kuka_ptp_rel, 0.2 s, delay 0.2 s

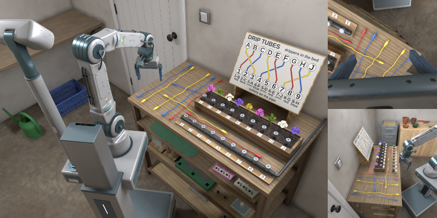R joints 17 -3 -4 121 0 62 -21, 379 -124 291, 0 0 -100, 0 100 0, 110. Torso joints 573. Base. Camera -752 -499 1149, 71 20 -68, 19 -98 -9

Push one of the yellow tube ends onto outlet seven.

SET_base({forward 7.0, left -0.4, turn_left -6.79})
